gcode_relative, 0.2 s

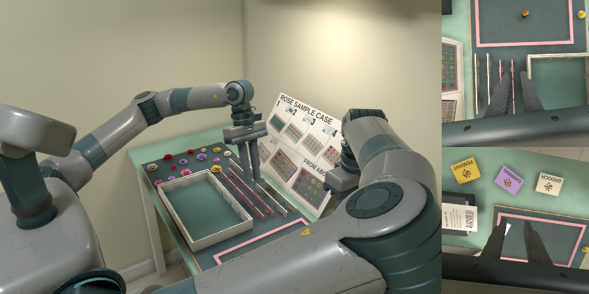R 627 -256 173, 0 0 -100, -99 13 0, 34. L 610 60 148, -8 -33 -94, -100 4 7, 22. Base. Camera 76 -582 727, 48 73 -49, 82 -57 -5

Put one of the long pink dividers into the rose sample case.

T2 G91 G1 X4.3 Y17.3 Z-7.4 A4.0 B-1.6 C-1.8 S21.6
